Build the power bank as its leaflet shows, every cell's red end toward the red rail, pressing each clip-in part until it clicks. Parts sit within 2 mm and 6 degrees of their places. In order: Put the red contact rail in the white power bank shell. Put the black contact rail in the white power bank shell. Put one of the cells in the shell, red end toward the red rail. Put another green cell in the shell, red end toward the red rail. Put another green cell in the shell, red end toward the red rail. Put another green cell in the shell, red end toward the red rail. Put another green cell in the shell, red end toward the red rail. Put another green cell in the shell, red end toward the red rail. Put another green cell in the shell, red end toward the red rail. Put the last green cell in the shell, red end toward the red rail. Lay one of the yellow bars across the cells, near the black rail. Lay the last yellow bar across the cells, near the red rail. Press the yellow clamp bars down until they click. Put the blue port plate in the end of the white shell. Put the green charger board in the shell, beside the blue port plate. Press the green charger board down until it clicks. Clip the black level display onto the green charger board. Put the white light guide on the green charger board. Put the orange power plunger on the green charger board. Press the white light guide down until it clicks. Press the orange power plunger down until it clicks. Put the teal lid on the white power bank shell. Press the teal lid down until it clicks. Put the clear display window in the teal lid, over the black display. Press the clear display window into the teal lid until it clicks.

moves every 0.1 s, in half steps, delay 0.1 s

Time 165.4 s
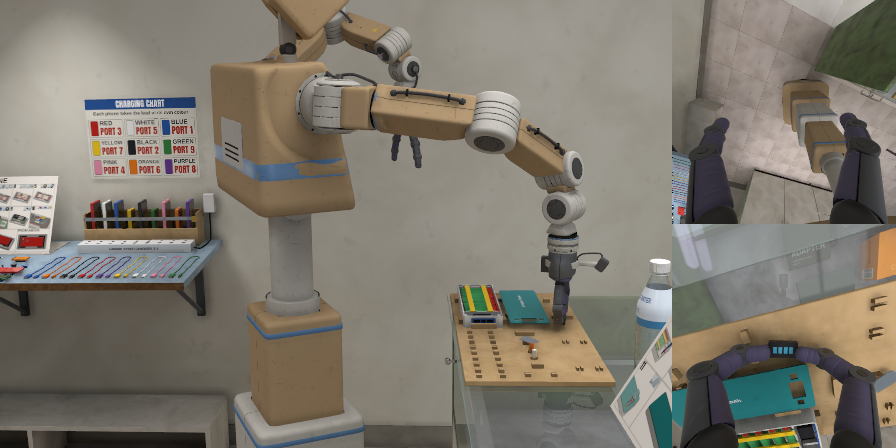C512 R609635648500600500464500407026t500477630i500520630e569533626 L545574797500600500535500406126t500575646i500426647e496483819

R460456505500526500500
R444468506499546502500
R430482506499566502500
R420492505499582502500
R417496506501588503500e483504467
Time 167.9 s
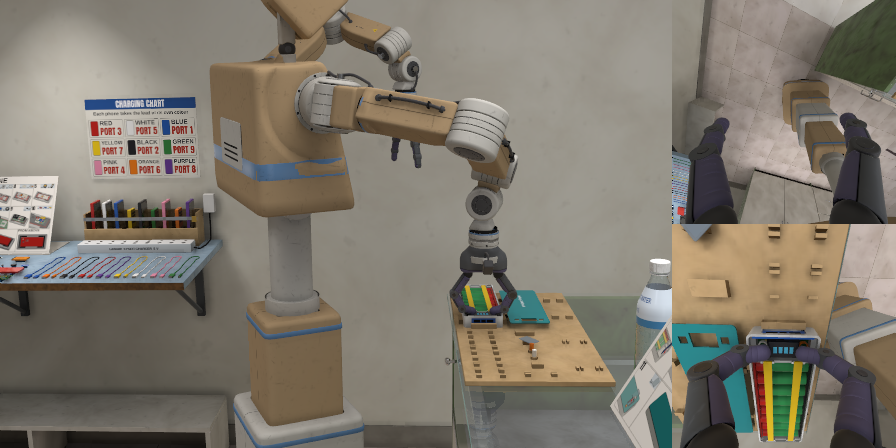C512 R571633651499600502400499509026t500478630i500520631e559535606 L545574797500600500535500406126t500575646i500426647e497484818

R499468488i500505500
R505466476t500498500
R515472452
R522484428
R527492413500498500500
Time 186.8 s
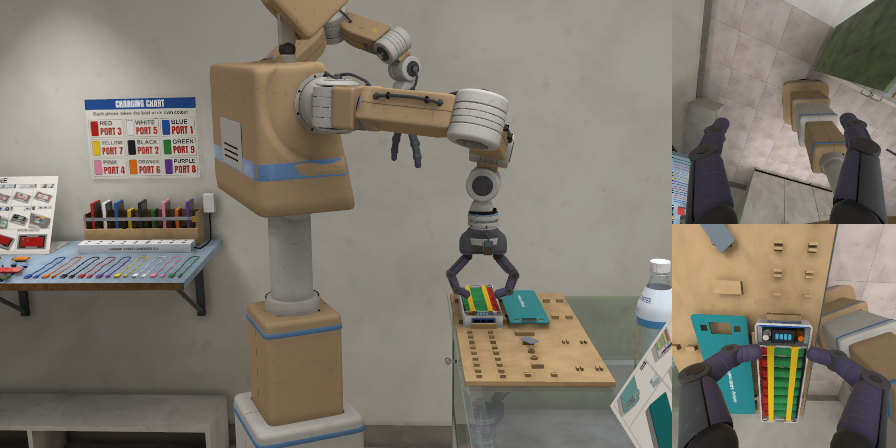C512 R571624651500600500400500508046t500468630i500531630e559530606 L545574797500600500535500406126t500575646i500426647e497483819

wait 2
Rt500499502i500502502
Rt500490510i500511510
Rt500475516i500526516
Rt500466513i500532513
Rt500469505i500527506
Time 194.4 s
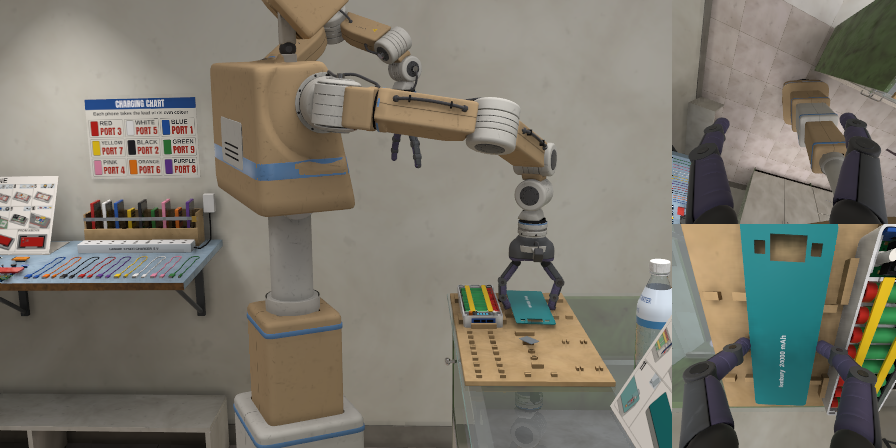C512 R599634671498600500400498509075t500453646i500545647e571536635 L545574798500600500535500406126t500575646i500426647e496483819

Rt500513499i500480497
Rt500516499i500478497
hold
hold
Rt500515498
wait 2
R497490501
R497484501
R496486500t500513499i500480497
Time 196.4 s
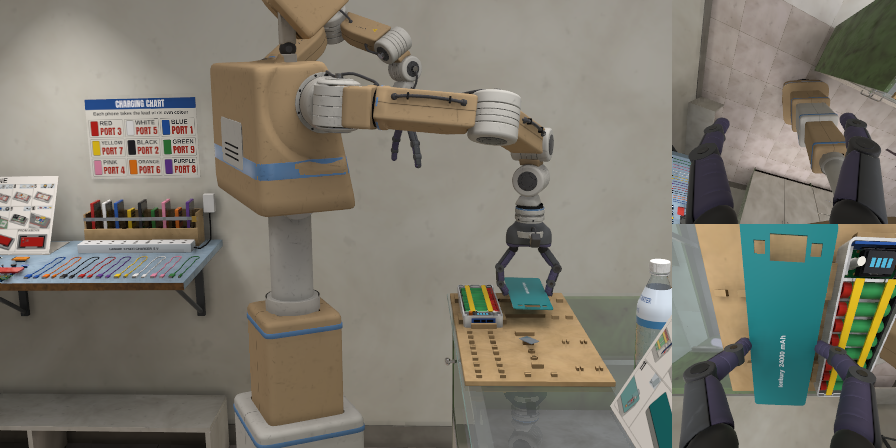C512 R597626672498600500400498509072t500454646i500543647e571532632 L545574798500600500535500406126t500575646i500426647e496483819

R446492507501498498500e499494488
R434500508
R438506508501498498500
R448512506
R469508505
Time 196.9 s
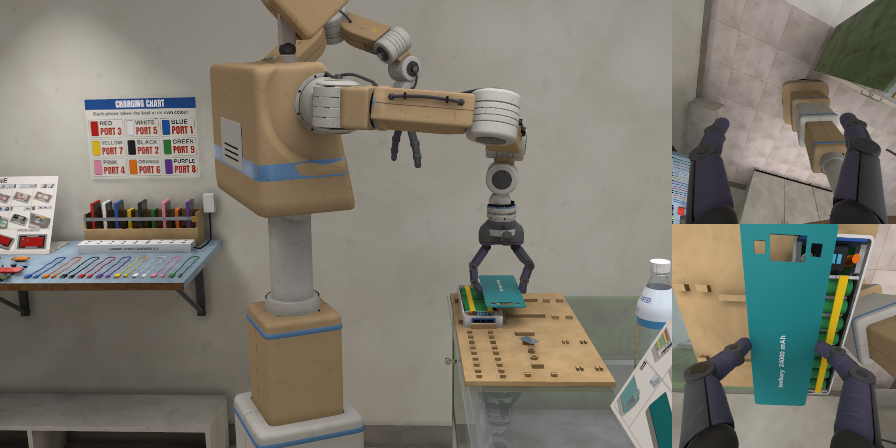C512 R583626674500600501400500508072t500454646i500543647e570531628 L545574797500600500535500406126t500575646i500426647e496483819

hold
hold
R496496500
R496496500
R496496500
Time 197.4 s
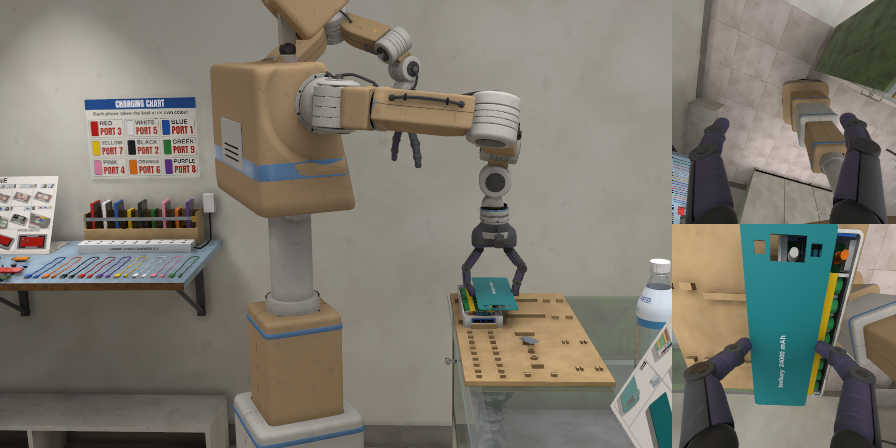C512 R580627674500600501400500508072t500454646i500543647e570532628 L545574798500600500535500406126t500575646i500426647e496484819

R485498499498500499500
R473500500
R466502501499498497500
R466504501
R473508500
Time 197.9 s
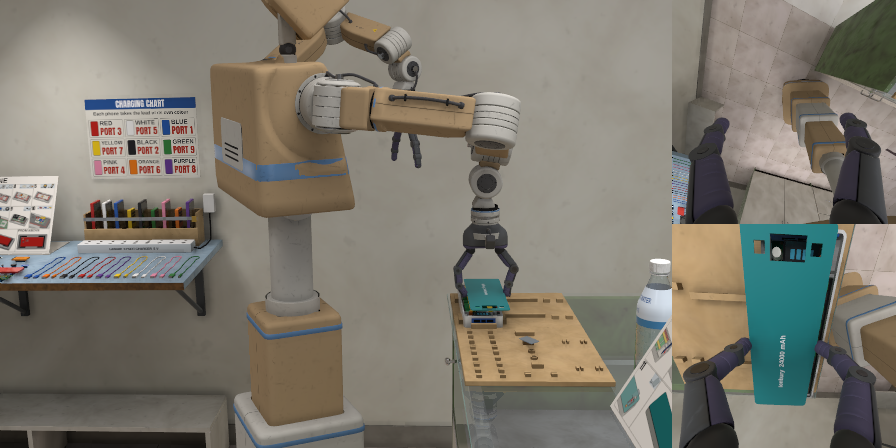C512 R575627674501600500400501507072t500454646i500543647e570533628 L545574798500600500535500406126t500575646i500426647e496484819

R482512500
R490508502
hold
Rt500512499i500481498
hold
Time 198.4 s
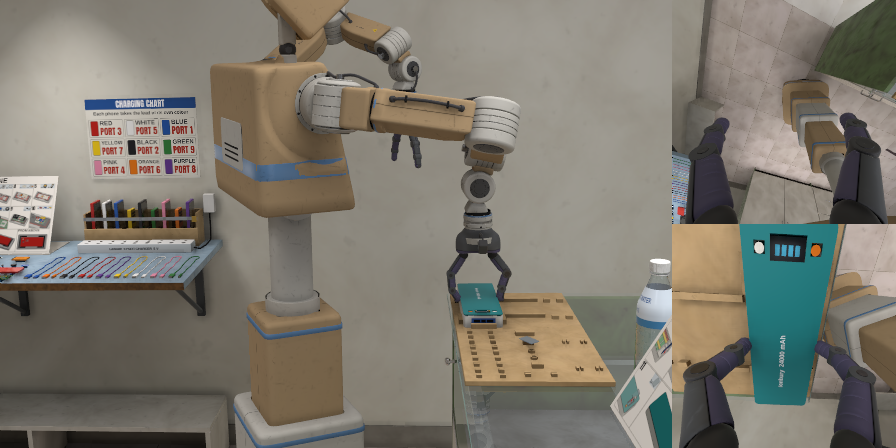C512 R572630675501600500400501507072t500454646i500543647e569535628 L545574798500600500535500406126t500575646i500426647e496484819

R498498499t500510500i500485499
Rt500504500i500495500
R497496501t500499500i500501500
R497488501t500497500i500503500
R496480500t500495500i500504500
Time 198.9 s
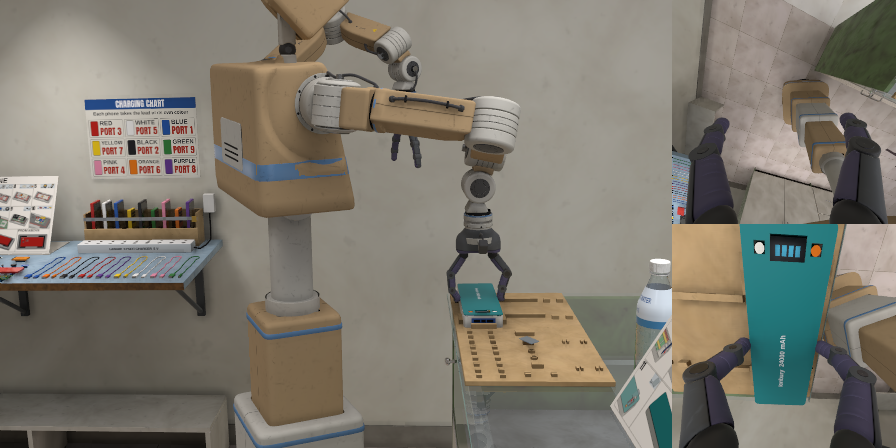C512 R572630675501600500400501507075t500452646i500545647e569535628 L545574798500600500535500406126t500575646i500426647e496484819

R496482498i500506500
R498488499t500499500i500504500
hold
hold
hold
R497496501t500512500i500490500
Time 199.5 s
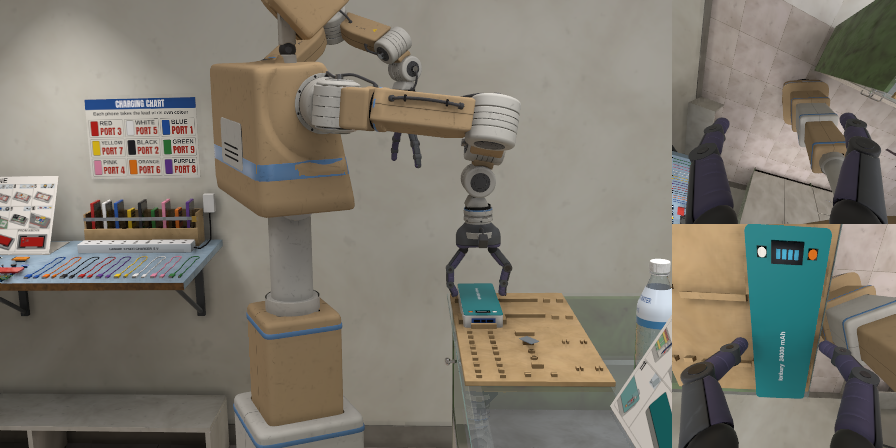C512 R573627675501600500400501507084t500449646i500550647e569533627 L545574798500600500535500406126t500575646i500426647e496484819

Rt500514500i500488500
R496494498t500511500i500488500
R497494496t500508500i500488500
Rt500506500i500492500
R499496497t500509499i500487498
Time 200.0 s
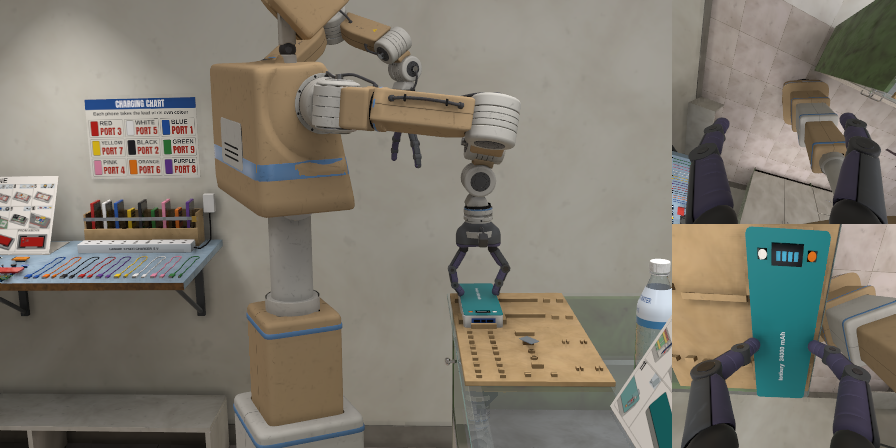C512 R573626674501600500400501507053t500465646i500535647e569533627 L545574798500600500535500406126t500575646i500426647e496484819

R499496497501502503500t500504500i500496500
R497498496t500508499i500489498
R496502498500500500500t500519494i500473491
R496506498t500500501i500501500
R497512501t500494502
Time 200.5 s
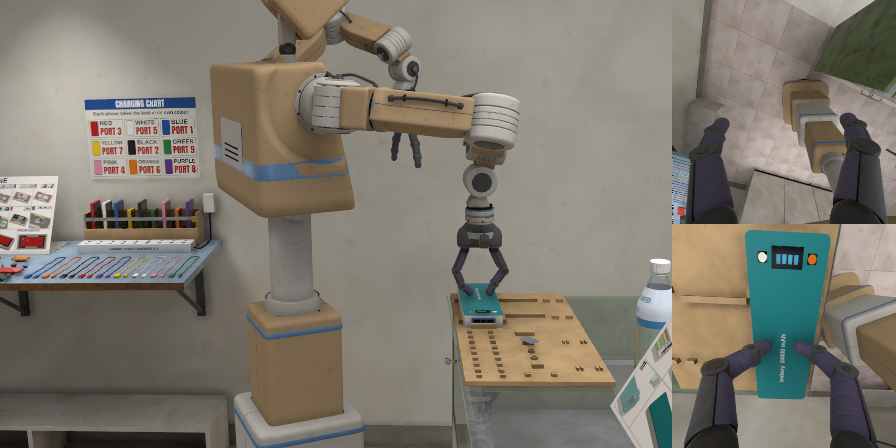C512 R573627674500600500400500508014t500482643i500513642e569533626 L545574797500600500535500406126t500575646i500426647e496484819

R497514501
R497516501t500493502
R498522499t500492502i500508502
R498522499t500491502i500509503
Rt500489503i500510504
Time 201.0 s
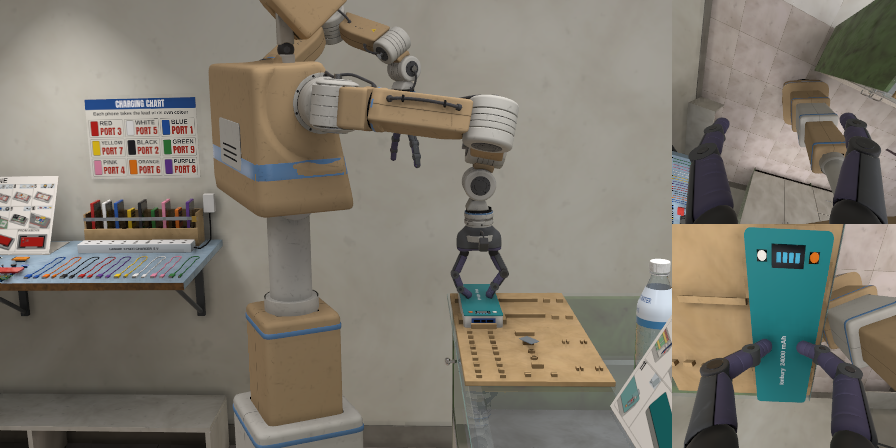C512 R573628674501600500400501508028t500478644i500522644e569534627 L544574798500600500534500406126t500575646i500426647e497484818

Rt500488504i500511505
Rt500487504i500512505
R496516498t500485504i500514505
R496502498t500484504i500515505
R498484499t500483504i500517505
R496470498t500488503i500516504e503476504
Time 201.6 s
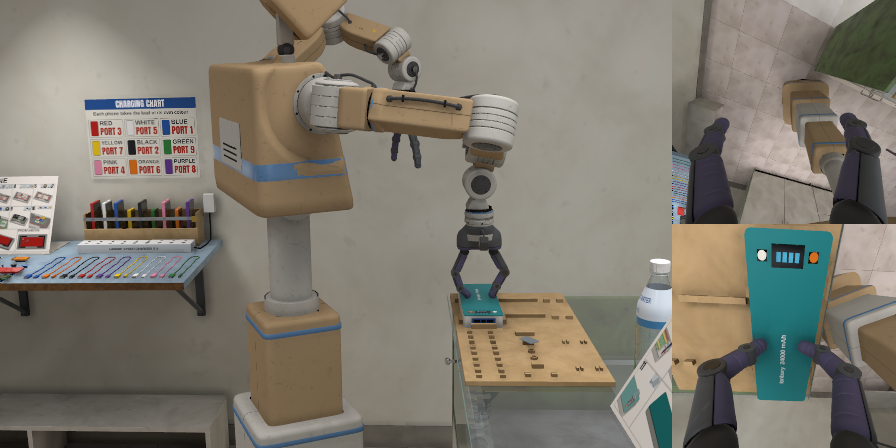C512 R573627674500600500400500508043t500467647i500527647e569534627 L545574798500600500535500406126t500575646i500426647e497484818

R494464499t500503500i500505501e503466499
R494474499t500509498i500494498
Rt500509498i500491497
Rt500505499i500492498
hold
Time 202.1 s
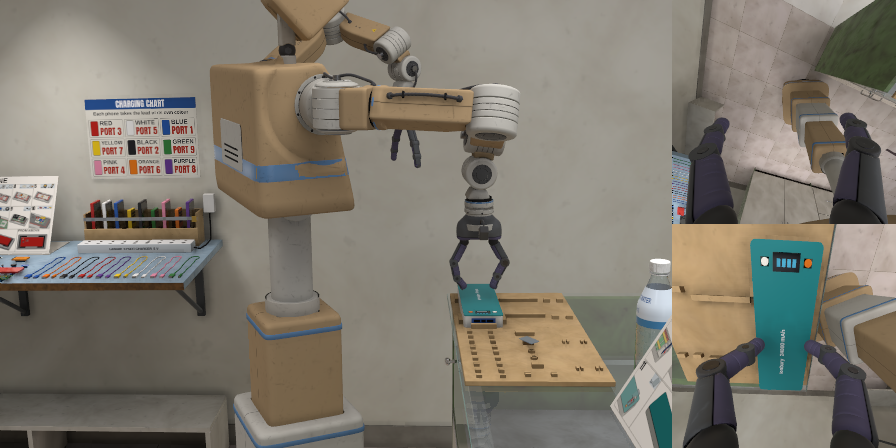C512 R573622673500600500400500508044t500470646i500531647e569529626 L545574798500600500535500406126t500575646i500426647e496484819

Rt500501500
hold
R496496500t500498501i500502501
Rt500487503i500513503
Rt500472503i500529503
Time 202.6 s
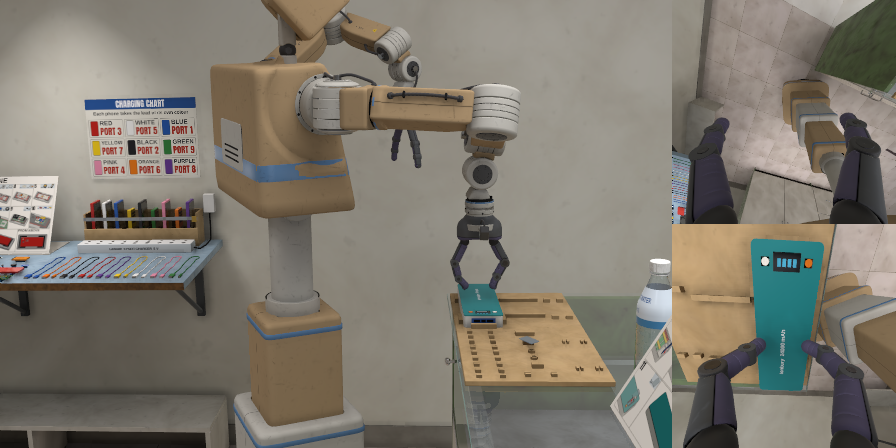C512 R573622673500600500400500508043t500469647i500529647e569529626 L545574798500600500535500406126t500575646i500426647e496484818

Rt500465500i500539499
Rt500471497i500533496
Rt500483497
Rt500490497i500508498
hold
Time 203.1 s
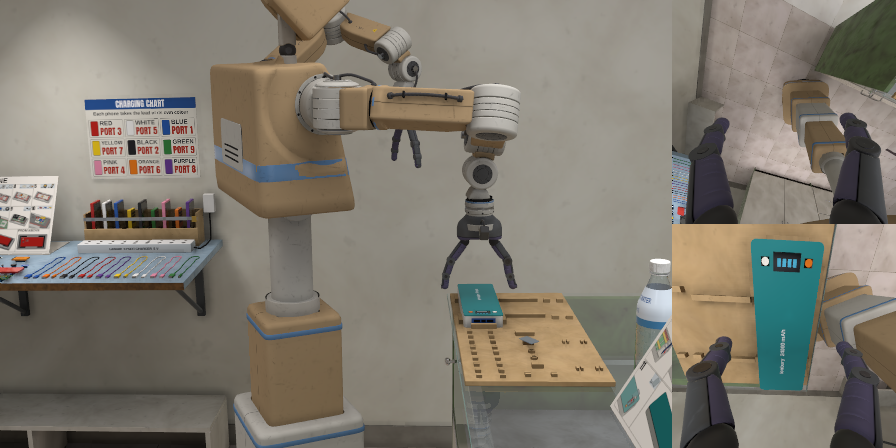C512 R573622673500600500400500508126t500428647i500572647e569529626 L545574798500600500535500406126t500575646i500426647e496484818

Rt500498499
R499498493t500510501i500490500
R505500476500496500500t500514500i500488500
R509500458500490500500t500512500i500489500
R513500446500486500500t500508499i500489499
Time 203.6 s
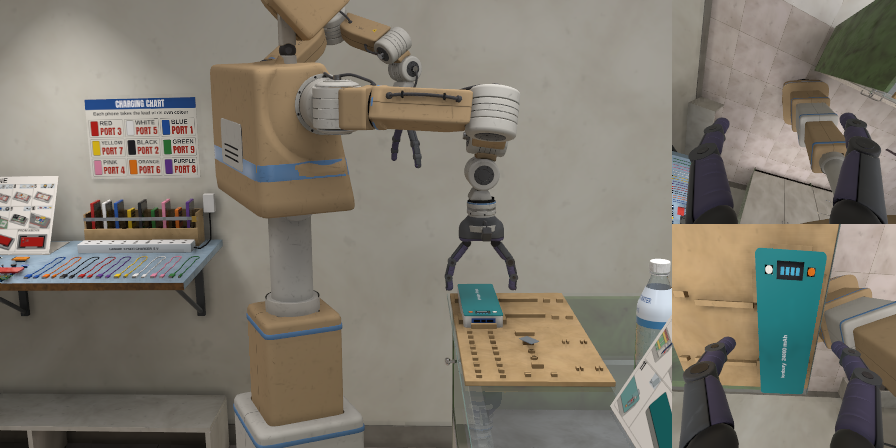C512 R574623670500600500400500505110t500437646i500563647e569529624 L545574798500600500535500406126t500575646i500426647e496484818

R515502443500484500500t500505500i500489500
R515502441500480500500t500505500i500489500
R514502444500480500500t500505500i500488499
R514502444498478499500t500507500i500488496
R514502444498478499500t500508500i500488490
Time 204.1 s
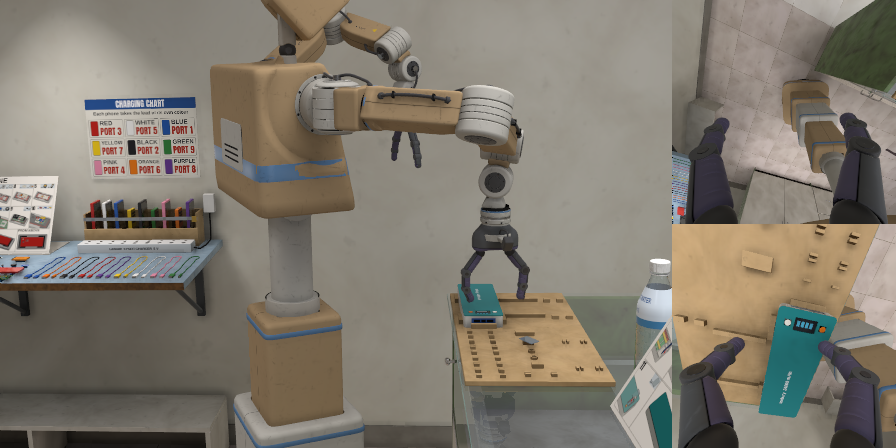C512 R578624655500600500401500488084t500446646i500547646e563529611 L545574797500600500535500406126t500575646i500426647e496484818

R514500444500478500500t500508500i500487485
R515500443500476500500t500508497i500489488e479492470
R516502443501476498500t500508493i500490493
R516502443499478497500t500508490i500490498
R514502444498478499500t500512487i500495500
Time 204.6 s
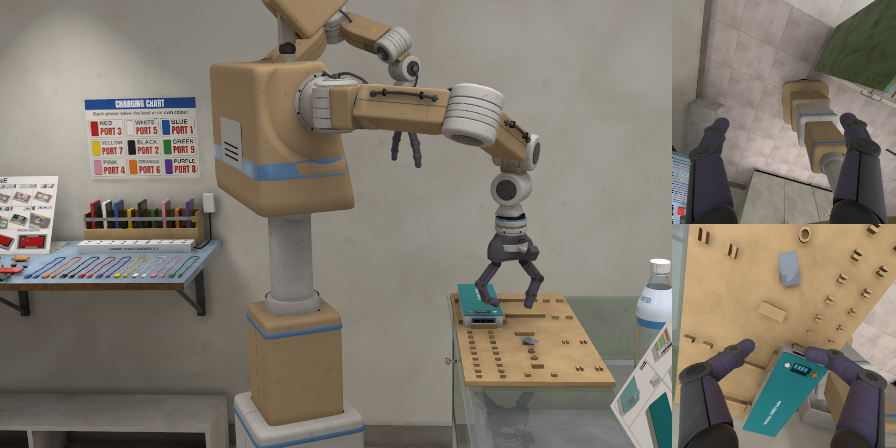C512 R583625639500600501405500467052t500460641i500528631e556528602 L545574797500600500535500406126t500575646i500426647e497483819

R513502446500480500500t500511491i500495500
R514506444500482500500t500508495i500496500
R513512446498484499500t500505498
R512518452499486497500t500505499
R509516464499490497500t500506500
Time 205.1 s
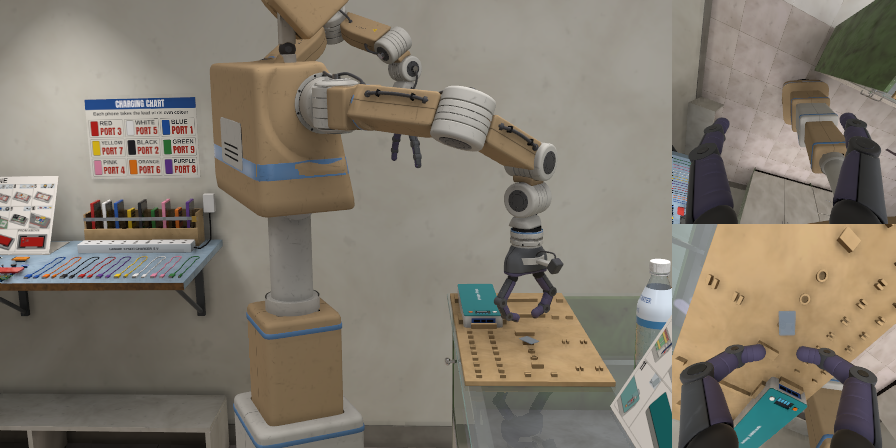C512 R587628624500600500412500452031t500473630i500521630e551528596 L545574797500600500535500406126t500575646i500426647e496483819

R502508483t500506499i500497498
Rt500501500i500499500
R496496503500500500500t500502499i500494498
Rt500500501i500501501
R497496501t500501501
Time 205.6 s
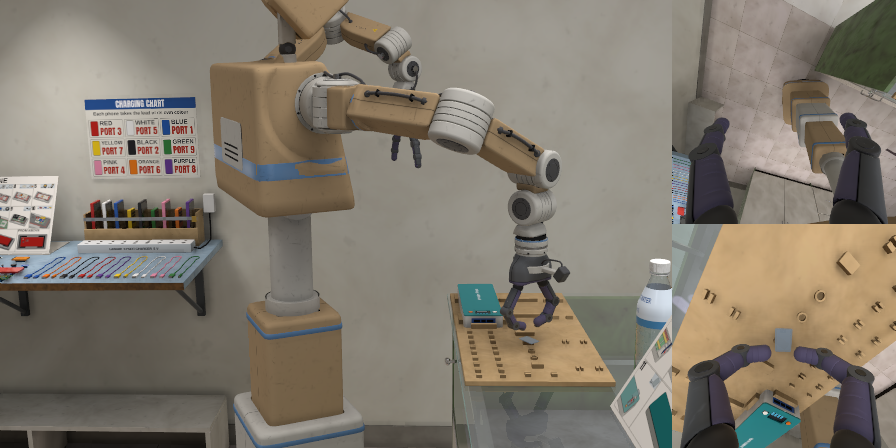C512 R588630621500600500414500449021t500479629i500517629e550529596 L545574797500600500535500406126t500575646i500426647e496483819

R497502501
R496512500
R496522500500498500500
R496524500
R496520503
